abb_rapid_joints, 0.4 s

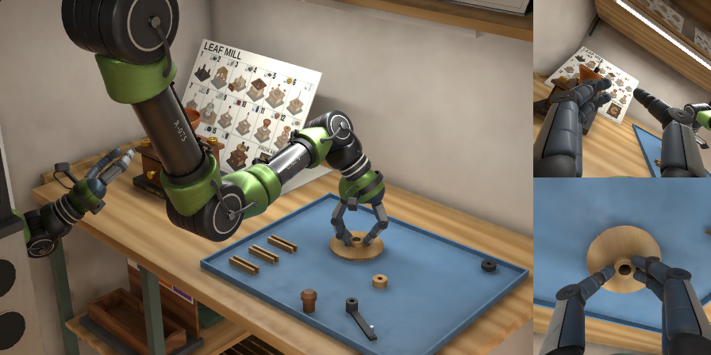R joints -5 16 83 -34 -81 -115, 594 -237 32, -1 3 -100, -50 87 3, 22, tips 0 -18 145, 12 20 146, -12 22 146. L joints -3 -40 97 152 -75 -55, 334 182 177, 92 12 36, -6 -89 45, 30, tips 0 24 145, 12 -23 146, -12 -23 146. Torso joints 713. Base. Camera -564 -1135 880, 64 64 -44, 70 -72 -3
T_ROB_R: MoveAbsJ [-4.6,15.7,82.8,-34.4,-81.5,-115.5], vmax, fine, tool0;
T_ROB_R: g_MoveTo 22.1;
T_ROB_R: Set_thumb [0.0,-17.9,144.8];
T_ROB_R: Set_index [11.5,20.4,146.5];
T_ROB_R: Set_middle [-11.5,22.1,146.2];
T_ROB_L: MoveAbsJ [-3.0,-40.2,96.8,152.4,-74.6,-54.6], vmax, fine, tool0;
T_ROB_L: g_MoveTo 29.8;
T_ROB_L: Set_thumb [0.0,24.2,145.2];
T_ROB_L: Set_index [11.5,-22.8,146.3];
T_ROB_L: Set_middle [-11.5,-22.6,146.4];
Set_torso [713.0];
Set_base [0.0,0.0,0.0];

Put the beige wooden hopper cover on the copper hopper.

T_ROB_R: MoveAbsJ [-4.5,15.9,85.8,-34.0,-84.0,-117.2], vmax, fine, tool0;
T_ROB_R: g_MoveTo 7.2;
T_ROB_R: Set_thumb [0.0,-10.9,142.8];
T_ROB_R: Set_index [11.5,13.4,144.5];
T_ROB_R: Set_middle [-11.5,15.1,144.2];
T_ROB_L: Set_thumb [0.0,24.3,145.2];
T_ROB_L: Set_index [11.5,-22.9,146.3];
T_ROB_L: Set_middle [-11.5,-22.5,146.3];
Set_base [0.0,-0.1,0.0];
